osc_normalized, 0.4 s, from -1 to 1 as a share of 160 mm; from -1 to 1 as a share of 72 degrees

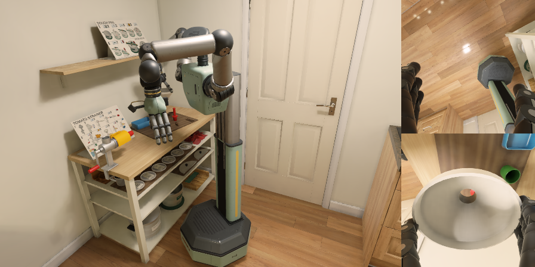R 81 -687 336, -23 -10 -97, 42 -91 -1, 126, tips 0 -80 142, 23 75 146, 0 78 145, -23 75 146. L 496 457 489, 0 0 -100, 0 -100 0, 126, tips 0 76 145, 23 -74 147, 0 -74 147, -23 -74 147. Base. Camera 731 1327 886, -39 -82 -42, -89 45 -5

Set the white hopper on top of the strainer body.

[0.000, 0.001, 0.000, 0.000, 0.000, 0.000, -1.00, 0.000, 0.000, 0.000, 0.000, 0.000, 0.000, 0.000, 0.000, 0.000, 0.000, 0.000, 0.000, 0.001, 0.001, 0.000, -0.002, 0.001, 0.000, -1.00, 0.000, 0.000, 0.000, 0.000, 0.000, 0.000, 0.000, 0.000, 0.000, 0.000, 0.000, 0.000, 0.156, 0.584, 0.168]
